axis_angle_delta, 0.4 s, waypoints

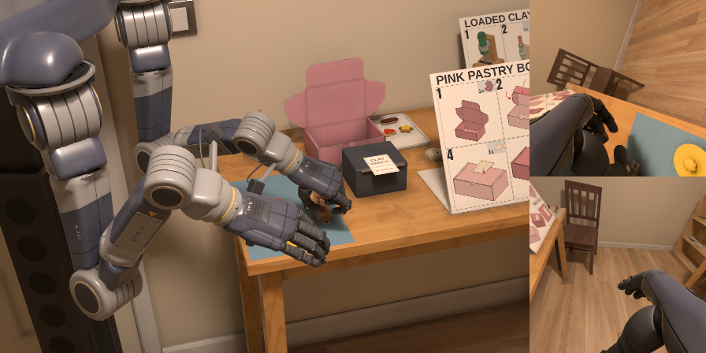R 410 -220 203, 12 43 -89, 99 -12 8, 96, tips 15 -12 123, 21 106 124, 4 106 125, -13 107 122, -28 104 102. L 454 87 53, 15 30 -94, -97 25 -7, 9, tips 18 -30 106, 18 -65 108, 6 -43 74, -10 -40 66, -21 -39 60. Base. Camera 544 -1068 828, -16 85 -51, 99 14 -7

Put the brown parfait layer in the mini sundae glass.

right position: 0.0 0.0 0.0; rotation: -0.57 -0.80 -0.20 0.1
left position: -5.7 0.7 0.5; rotation: -0.34 -0.17 0.92 0.2; gripper: 0.9; thumb: 0.0 0.0 0.0; index: 0.0 0.0 0.0; middle: 0.0 0.0 0.0; ring: 0.0 0.0 0.0; little: 0.0 0.0 -0.1
base: 0.0 0.0 0.0
